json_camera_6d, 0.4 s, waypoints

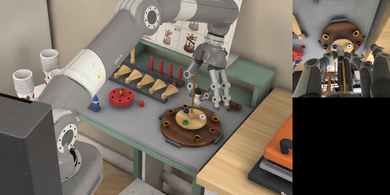R 178 -14 1640, -24 93 29, 72 37 -59, 18, tips 0 -24 175, 30 96 176, 0 17 178, -30 96 176. Camera 1095, 2 -81 -59
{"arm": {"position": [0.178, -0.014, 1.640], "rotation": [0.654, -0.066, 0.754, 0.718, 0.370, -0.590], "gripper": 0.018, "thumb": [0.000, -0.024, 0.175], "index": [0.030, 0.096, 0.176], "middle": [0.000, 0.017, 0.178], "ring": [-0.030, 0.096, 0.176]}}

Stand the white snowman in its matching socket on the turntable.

{"arm": {"position": [0.195, 0.015, 1.615], "rotation": [0.642, -0.045, 0.765, 0.723, 0.369, -0.585], "gripper": 0.003, "thumb": [0.000, -0.017, 0.173], "index": [0.030, 0.096, 0.176], "middle": [0.000, 0.007, 0.174], "ring": [-0.030, 0.096, 0.176]}}
